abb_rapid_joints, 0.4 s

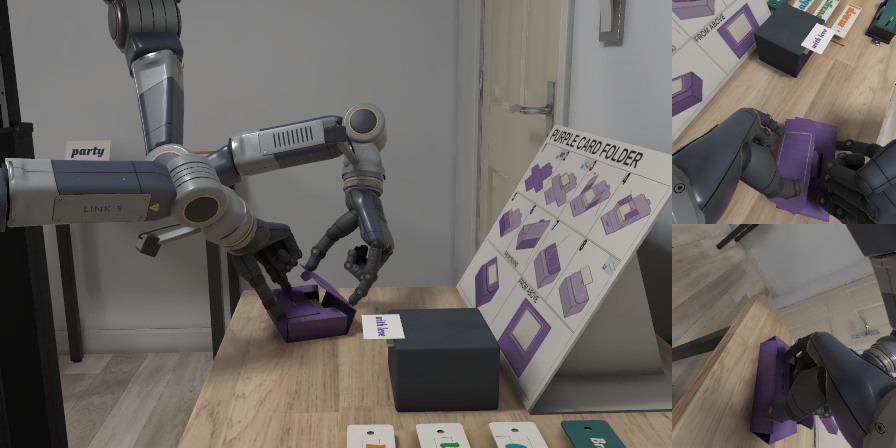R joints 33 47 -94 87 80 -43 -79, 422 69 43, 36 27 -89, -40 91 12, 49, tips 15 3 125, 15 90 125, 7 44 74, -10 40 66, -21 38 59. L joints -32 37 58 80 -2 -102 -19, 481 121 62, -46 -40 -79, -89 22 40, 49, tips 15 -3 124, 15 -90 125, 6 -44 74, -10 -40 66, -21 -39 60. Torso joints 581. Base. Camera 937 -733 363, -46 86 -22, 89 46 -2
T_ROB_R: MoveAbsJ [32.7,47.1,-94.3,86.5,79.5,-43.0,-78.9], vmax, fine, tool0;
T_ROB_R: g_MoveTo 49.0;
T_ROB_R: Set_thumb [15.2,3.1,124.9];
T_ROB_R: Set_index [15.3,90.4,125.3];
T_ROB_R: Set_middle [6.6,43.7,74.3];
T_ROB_R: Set_ring [-9.6,40.4,65.6];
T_ROB_R: Set_little [-21.4,38.5,59.4];
T_ROB_L: MoveAbsJ [-32.2,36.8,58.0,80.5,-1.7,-101.8,-18.7], vmax, fine, tool0;
T_ROB_L: g_MoveTo 48.5;
T_ROB_L: Set_thumb [14.9,-3.4,124.4];
T_ROB_L: Set_index [15.1,-90.4,125.0];
T_ROB_L: Set_middle [6.3,-43.5,74.3];
T_ROB_L: Set_ring [-9.8,-40.3,66.1];
T_ROB_L: Set_little [-21.5,-39.1,59.7];
Set_torso [580.9];
Set_base [0.0,0.0,0.0];

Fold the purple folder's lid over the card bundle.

T_ROB_R: MoveAbsJ [34.7,46.9,-94.5,85.4,86.6,-45.4,-87.9], vmax, fine, tool0;
T_ROB_R: g_MoveTo 47.4;
T_ROB_R: Set_thumb [12.8,4.3,123.9];
T_ROB_R: Set_index [15.7,89.3,125.4];
T_ROB_R: Set_middle [6.6,43.8,74.5];
T_ROB_R: Set_ring [-9.6,40.4,65.0];
T_ROB_R: Set_little [-21.2,38.5,59.4];
T_ROB_L: MoveAbsJ [-32.8,36.5,58.1,80.9,-1.6,-102.2,-18.4], vmax, fine, tool0;
T_ROB_L: g_MoveTo 46.9;
T_ROB_L: Set_thumb [15.7,-2.9,124.7];
T_ROB_L: Set_index [15.4,-87.2,125.3];
T_ROB_L: Set_middle [6.3,-43.5,74.6];
T_ROB_L: Set_ring [-9.8,-40.3,66.2];
T_ROB_L: Set_little [-21.3,-39.1,59.7];
Set_base [0.0,0.1,0.0];
